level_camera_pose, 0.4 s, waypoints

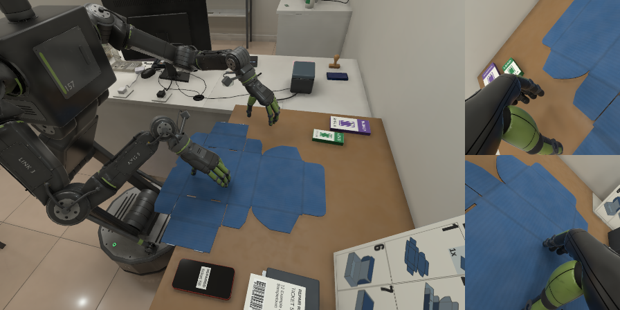R -105 582 475, 1 100 -1, 97 -1 -24, 96, tips 15 -12 123, 21 105 125, 4 106 125, -13 107 122, -28 104 102. L 74 532 706, -3 100 2, -85 -4 53, 81, tips 15 -2 126, 21 -95 126, 4 -100 125, -12 -97 122, -28 -98 106. Base. Camera 609, -4 72 69, 100 6 0
R474646369501600499597499476096t500500500i500500500m500500500r500500500l500500500 L518633426497600502415496553081t500500500i500500500m500500500r500500500l500500500 B500500500

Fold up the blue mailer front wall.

R473648369516599496596483477096i500501500 L527628425498600501419498558079t500502500i500501500m500503500r500501500l500501500
